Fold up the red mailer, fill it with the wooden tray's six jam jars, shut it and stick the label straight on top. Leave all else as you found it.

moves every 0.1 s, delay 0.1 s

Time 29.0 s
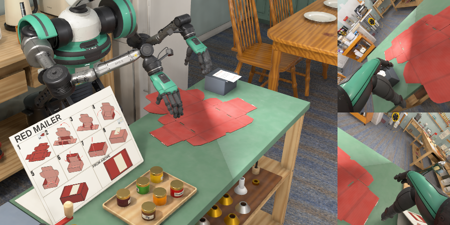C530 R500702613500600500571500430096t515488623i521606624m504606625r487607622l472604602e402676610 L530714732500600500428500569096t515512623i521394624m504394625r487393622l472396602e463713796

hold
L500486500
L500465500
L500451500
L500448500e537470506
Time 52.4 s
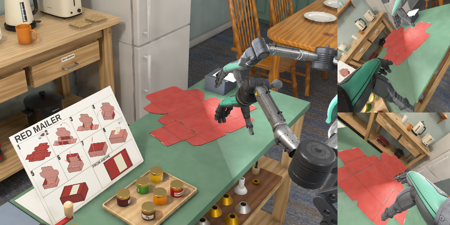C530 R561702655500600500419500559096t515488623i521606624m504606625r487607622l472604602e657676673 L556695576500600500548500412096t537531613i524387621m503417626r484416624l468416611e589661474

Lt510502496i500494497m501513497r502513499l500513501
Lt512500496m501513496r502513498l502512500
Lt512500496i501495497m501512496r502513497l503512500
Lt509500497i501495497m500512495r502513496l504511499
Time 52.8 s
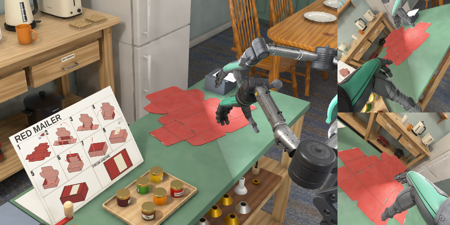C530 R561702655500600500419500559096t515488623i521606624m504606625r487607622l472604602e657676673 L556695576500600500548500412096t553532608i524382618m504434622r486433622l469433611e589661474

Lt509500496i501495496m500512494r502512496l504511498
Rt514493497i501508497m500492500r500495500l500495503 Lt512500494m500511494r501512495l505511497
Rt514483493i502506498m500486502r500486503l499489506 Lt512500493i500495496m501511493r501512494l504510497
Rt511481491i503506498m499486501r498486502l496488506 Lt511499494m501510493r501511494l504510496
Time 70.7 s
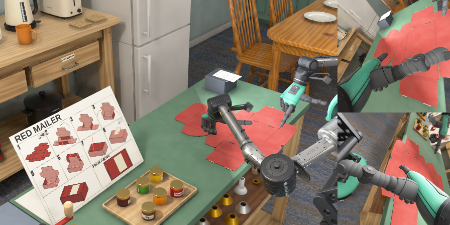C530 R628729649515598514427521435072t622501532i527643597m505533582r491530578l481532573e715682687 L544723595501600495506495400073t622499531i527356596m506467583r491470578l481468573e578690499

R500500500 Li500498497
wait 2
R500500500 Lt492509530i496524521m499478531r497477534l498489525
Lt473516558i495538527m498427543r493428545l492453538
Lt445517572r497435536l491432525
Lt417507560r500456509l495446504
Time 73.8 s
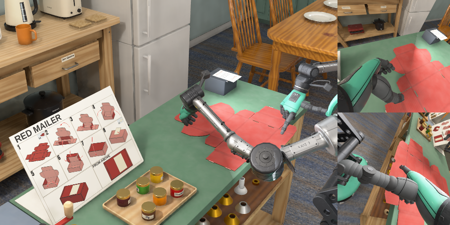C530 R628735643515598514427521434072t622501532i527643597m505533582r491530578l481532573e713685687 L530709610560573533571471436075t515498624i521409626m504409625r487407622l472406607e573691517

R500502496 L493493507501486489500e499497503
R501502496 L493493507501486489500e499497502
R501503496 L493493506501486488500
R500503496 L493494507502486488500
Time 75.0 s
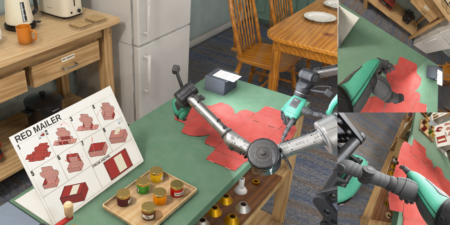C530 R628739638515598514428521434072t622501532i527643597m505533582r491530578l481532573e711688686 L522703620557538573573435478075t515498624i521409626m504409625r487407622l472406607e573692522

R500508500 L502525501
R500505500 L501513500500500500500
R501505500i499500500 L500508499
R501506500 L500509500
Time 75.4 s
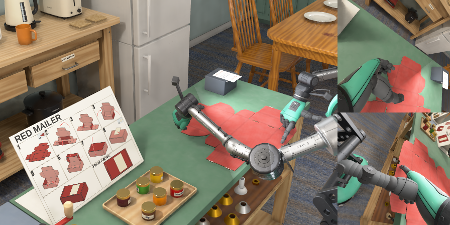C530 R628742638515598514428520434072t622501532i527644596m505533582r491530578l481532573e712688685 L522712621556538573573435478075t515498624i521409626m504409625r487407622l472406608e574695522

R500506500i499499501 L500509500
R500506500i499498503 L500510500
R500505500i499497503 L500509499
R500505500i500497503 L500509499
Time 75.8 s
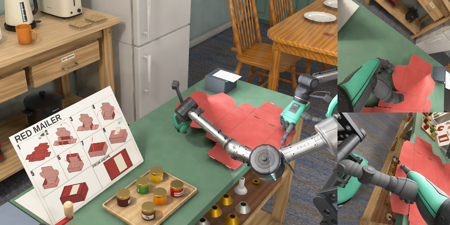C530 R628744638515598513428520433073t622501532i526644597m505533582r491530578l481532573e712689685 L522716621556538573573435478075t515498624i521409626m504409625r487407622l472406608e575696522

R500506500i501500499 L500509500
R500505500i502499501 L500507500
Ri502499501 L501503501
Ri502498503
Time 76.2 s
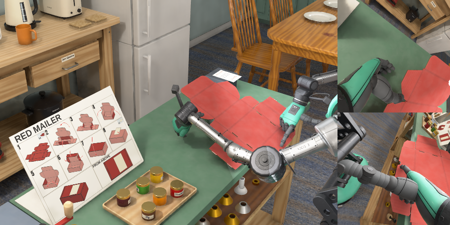C530 R628746638515598513428520434073t622501532i527644596m505533582r491530578l481532573e712690685 L522720621556538573573435478075t515498624i521409626m504409625r487407622l472406608e576697522

Ri500497504 L501500501
Ri498496505
Ri496496505
Ri495497504
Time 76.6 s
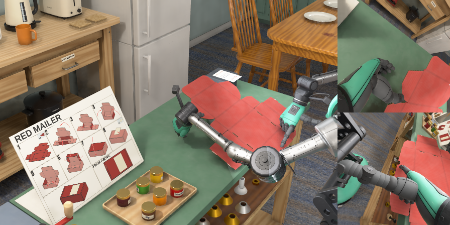C530 R628746638515598513428520433072t622501532i528643598m505533582r491530578l481532573e712690685 L522720621556538573573435478075t515498624i521409626m504409625r487407622l472406608e576697522

Ri494497502
Ri495502497
Ri496504495
Ri498504495
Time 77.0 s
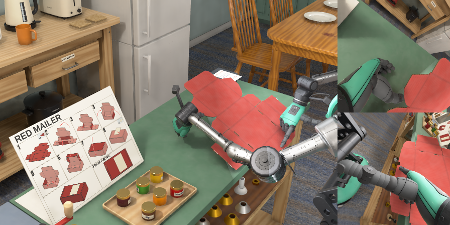C530 R628746638515598514428520433071t622501532i525642599m505533582r491530578l481532573e712690685 L522720621556538573573435478075t515498624i521409626m504409625r487407622l472406608e576697522

Ri500504495
Ri502503495
Ri504503495
R500501500i505503495
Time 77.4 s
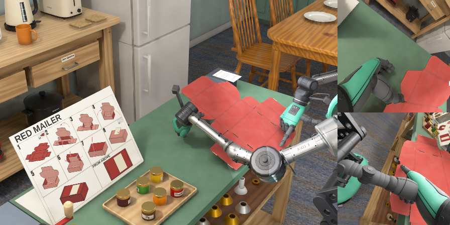C530 R628746638515598514428520433074t622501532i527647593m505533582r491530578l481532573e712690685 L522720621556538573573435478075t515498624i521409626m504409625r487407622l472406608e576697522

L500500501
Ri501503495 L505499507
Ri497503495 L511499515
Ri494503496 L515500519
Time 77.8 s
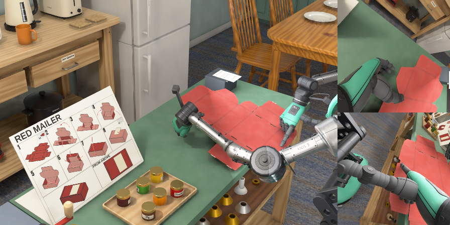C530 R628746638515598514428520433075t622501532i531649589m505533582r491530578l481532573e712690685 L524720623556538573573435478075t515498624i521409626m504409625r487407622l472406608e576698523

Ri491502497 L515500520e500501506
Ri491500500 L515500520e500500507
Ri493495507 L515500520
Ri498492512 L515500520
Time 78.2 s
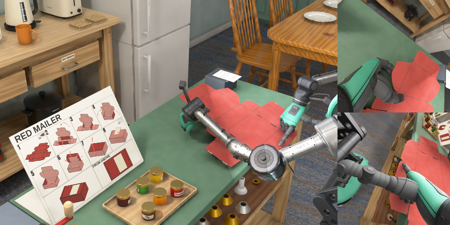C530 R628746638515598514428520433076t622501532i523652585m505533582r491530578l481532573e712690685 L530720632556538573573435478075t515498624i521409626m504409625r487407622l472406608e576698526

Ri503492512 L514500520
Ri508491512 L510499514
Ri509492510 L504499506
Ri509495505
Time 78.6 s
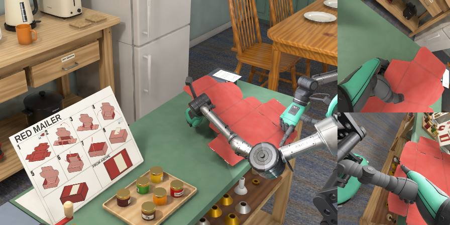C530 R628746638515598514428520433073t622501532i529644596m505533582r491530578l481532573e712690685 L535720639556538573573435478075t515498624i521409626m504409625r487407622l472406608e576699530

Ri503501499
Ri496504495
R500500500i491505495
R499496500i490505495
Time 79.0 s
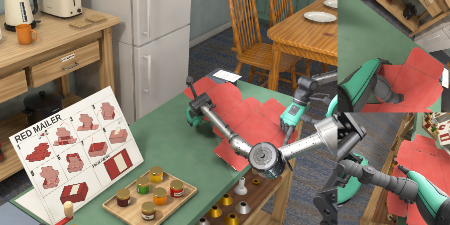C530 R628746638515598514428520434072t622501532i533643598m505533582r491530578l481532573e712690685 L535720639556538573573435478075t515498624i521409626m504409625r487407622l472406608e576699530

R498492501i490504495
R498490502i490504494
R498489502i498501499
R498489502i504499502
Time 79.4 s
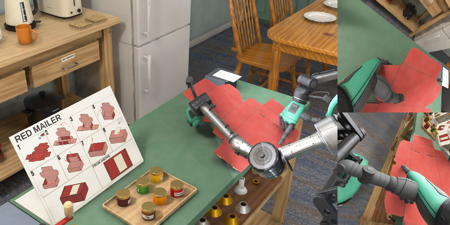C530 R628743639515598514428521434075t622501532i520648591m505533582r491530578l481532573e711689685 L535720639556538573573435478075t515498624i521409626m504409625r487407622l472406608e576699530

R498488502i507498504
R495485508501500501500
R491481517503499502500i502498502
R486481528506498504500i501498503 Li500499500
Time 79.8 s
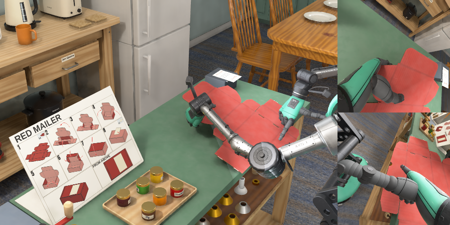C530 R626737641514598515428521434073t622501532i526646594m505533582r491530578l481532573e710687686 L535720639556538573573435478075t515498624i521409626m504409625r487407622l472406608e576699530

R483483536508498505500i500498502
R481486543511497507500
R480489545512496509500
R486493532509497507500
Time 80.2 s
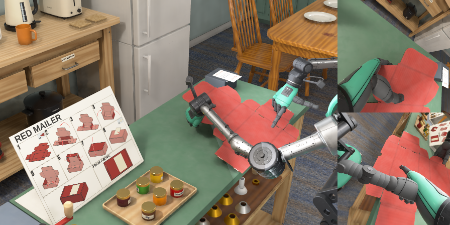C530 R618731658505596528429523434072t622501532i527643597m505533582r491530578l481532573e710683687 L535720639556538573573435478075t515498624i521408626m504409625r487407622l472406608e576699530

Li501501499
hold
hold
hold
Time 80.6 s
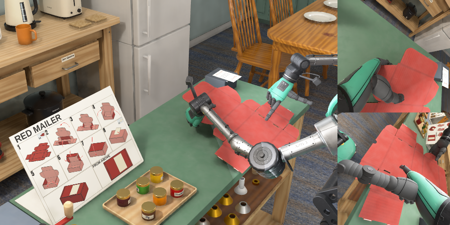C530 R615729664500594533429523434072t622501532i527643597m505533582r491530578l481532573e710683687 L535720639556538573573435478075t515498624i522409625m504409625r487407622l472406608e576699530

R500500500 Li499500501
R503501499499503500500
R509503494497509501500
R515506490495514502500
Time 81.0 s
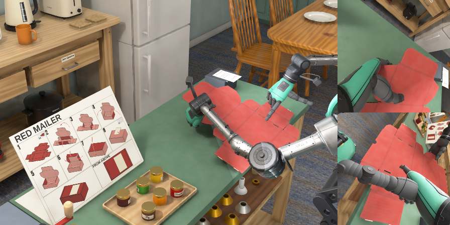C530 R616730663501595531425522437072t622501532i527643597m505533582r491530578l481532573e712683687 L534720639556538573573435478075t515498624i521408626m504409625r487407622l472406608e576699530

R517507488493516503500
R517507489493516503500
R517506489493516502500
R516507489493515502500
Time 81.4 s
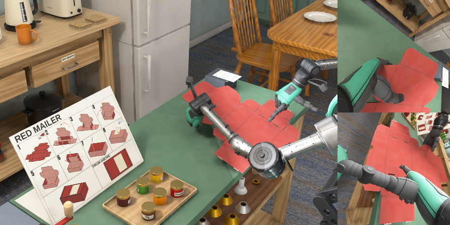C530 R624733658504598521412514455072t622501532i527643597m505533582r491530578l481532573e722681686 L535720639556538573573435478075t515498624i521408626m504409625r487407622l472406608e576699530

R515508491494514502500
R512508493496511501500
R508509494497508501500
R505511496498505501500
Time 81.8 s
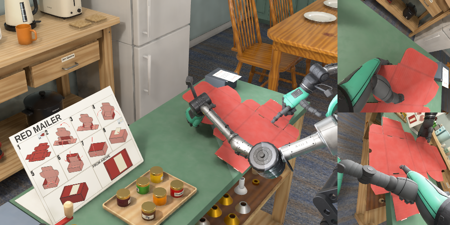C530 R629737654505599514405509470072t622501532i527643597m505533582r491530578l481532573e728679685 L535720639556538573573435478075t515498624i521408626m504409625r487407622l472406608e576699530

R502512499
R501510500
Li500500499
hold
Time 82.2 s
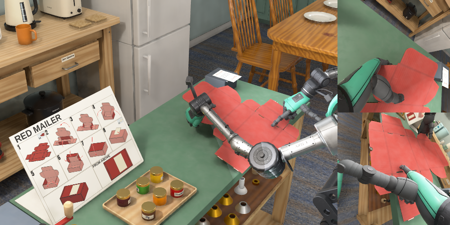C530 R630741654505599513404508472073t622501532i526644596m505533582r491530578l481532573e728679684 L535720639556538573573435478075t515498624i521409625m504409625r487407622l472406608e576699530

R500500500i501499502
hold
R500501500i501498503
R500504500i501498502 Li500500501
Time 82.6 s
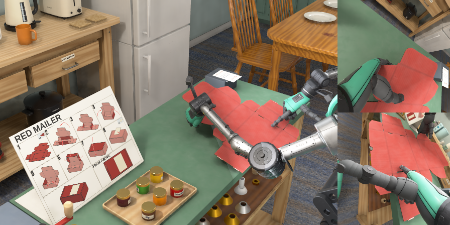C530 R629741654504599513404508472072t622501532i527644597m505533582r491530578l481532573e728679684 L535720639556538573573435478075t515498624i521408625m504409625r487407622l472406608e576699530

R500507500i502503496
R500508499i502504495
R501508499 Lm500499500
R500508500i502503495
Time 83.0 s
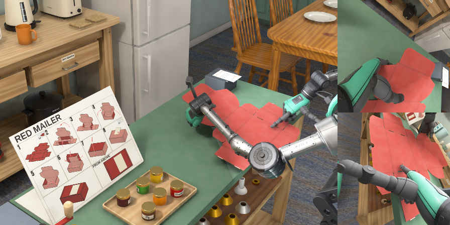C530 R629743654503599512404507472074t622501532i527648592m505533582r491530578l481532573e728680684 L535720639556538573573435478075t515498624i521408625m504409625r487407622l472406608e576699530

R500509500i502503495 Lm501499500
R500509500i502503495
R500509500
R500509500i501499501
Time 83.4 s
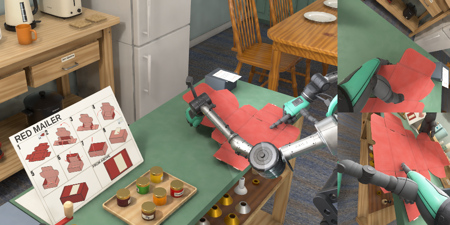C530 R629746654503599512404506472077t622501532i528652584m505533582r491530578l481532573e729681684 L535720639556538573573435478076t515498624i521408625m505408625r487407622l472406608e576699530

R500509500i500495508
R501510500i500492512
R501511500i500492512m501501502 Lm499500500
R502511500i500492512m501503503 Li500501500
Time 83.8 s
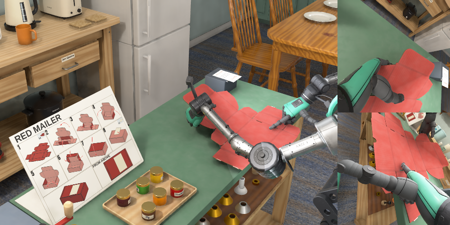C530 R629747654500599512404504471075t622501532i528650587m506532580r491530578l481532573e729681684 L535720639556538573573435478076t515498624i521408625m504408625r487407622l472406608e576699530

Ri500492512m500504506 Lm499501500
Rm499504507
Rm498504509 Lm500501500
R503511501i501492512 L502499498501500501500t500495500m501500500r500505500l500504501
R503513501m499504510 L509497492502499503500t500489500r500510500l500509502
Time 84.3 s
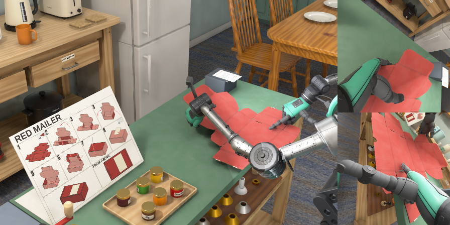C530 R629747654500599512404503471075t622501532i528650588m505532581r491530578l481532573e729681683 L535719638556538573573435478074t515497624i521408625m504408625r487409622l473407608e577699529

R503515500 L514495487504498504500t500487500r500512500l500511501
Ri499492511m500505509 L515494487505499506500t500488500r500512500l500513500
Rm501505508 L514494491506500507500t500494500r500506500l500508500
R504515501i496493510m501505507 L513494493507501508500i499505501m500502500r500494500l500492500
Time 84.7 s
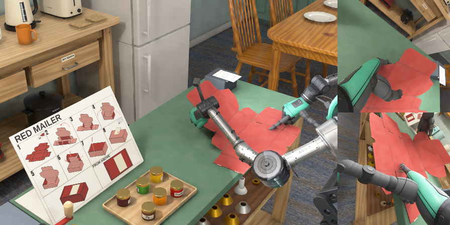C530 R628747653499599512404503471074t622501532i529649590m505531580r491530578l481532573e729681683 L540717633552538577578443475061t515484624i522407625m504408625r487421622l473422609e579702518

R504516501i495492510m501505506 L513494493508502509500t501489499i499511501m500505500r500492500
Ri494493510 L513495493508502509500t502477495i499517500m500508499
Ri493493509 L513496493509502509500t502475493i499516499m500508499
Ri494494508m498504508 L513497492509502510500t502476491i499519497m500513498r500504500l500501500
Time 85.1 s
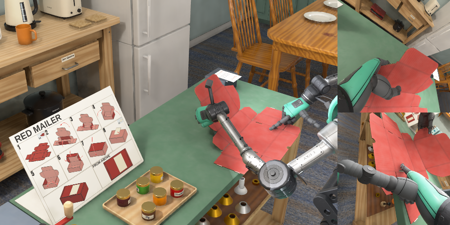C530 R628747653499599512404502471074t622501532i527649590m507531579r491530578l481532573e729681683 L544713630549536580585457468036t517468622i521419626m504415625r487414622l472412609e583704509

Ri494492510m497504509 L514498491509502511500t501484494i500517497m500514499l500507500e510501475
Ri495491511 L514498490510502512500t500493498m500511499l500512500
Ri496491511m498504510 L515499489510502513500t497528509i500497502m500503502r500510500l499508500
L515502488510503513500i500494502l500505500
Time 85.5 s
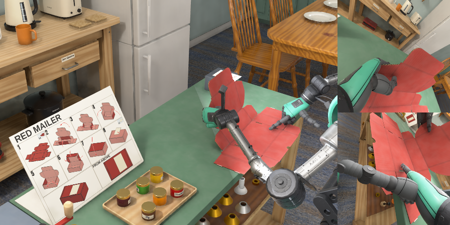C530 R628747653499599512405503470074t622501532i527649590m504531579r491530578l481532573e729681683 L551711626544534583590482460010t517455618i521431625m504429624r487420622l472422609e588704500

Ri497491511m501504509 L516504489510503513500i500495501l500503500
Rm502505509 L516504490511503514500i500499500
Ri498491511 L516505490511503514500
Ri499491511m502505508 L514505491510503513500i500502500m499501499e510497485
